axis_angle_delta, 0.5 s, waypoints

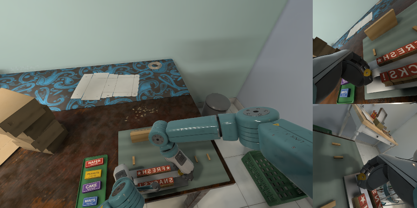R 327 -153 800, 0 0 -100, -78 -63 0, 22, tips 15 28 125, 24 64 125, 7 66 126. L 326 67 799, 0 0 -100, -93 -36 0, 22, tips 16 -28 124, 24 -64 126, 6 -64 126. Base. Camera 129 -15 1421, 69 -12 -72, -18 -98 0

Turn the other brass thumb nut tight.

right position: -0.1 0.0 0.0; rotation: 0.00 0.00 -1.00 36.0; gripper: 0.3; thumb: 0.4 3.3 -1.3; index: -0.2 -1.6 -0.5; middle: -0.2 -1.6 -0.7
left position: 0.0 0.0 0.0; rotation: -0.01 0.00 -1.00 35.7; gripper: 0.2; thumb: 0.3 -3.5 -1.5; index: -0.3 1.8 -0.7; middle: -0.1 1.6 -0.9
